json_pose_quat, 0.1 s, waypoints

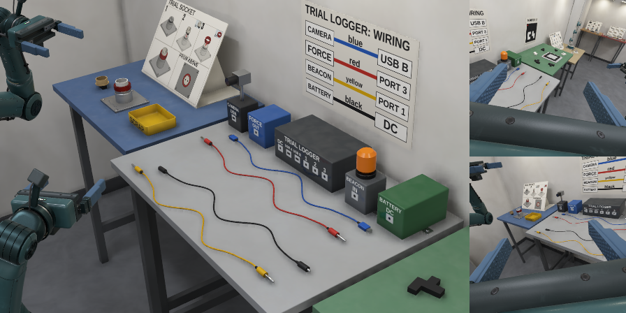R 348 -233 333, 42 91 -8, 91 -42 1, 110. L 335 232 454, 75 -65 -13, -66 -75 -4, 110. Base. Camera 492 -1392 1006, 13 86 -49, 98 -18 -6
{"right": {"position": [0.348, -0.233, 0.333], "rotation": [0.363, -0.616, -0.398, -0.574], "gripper": 0.110}, "left": {"position": [0.335, 0.232, 0.454], "rotation": [0.218, 0.698, -0.276, 0.624], "gripper": 0.110}, "base": [0.000, 0.000, 0.000]}

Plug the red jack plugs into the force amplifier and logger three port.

{}
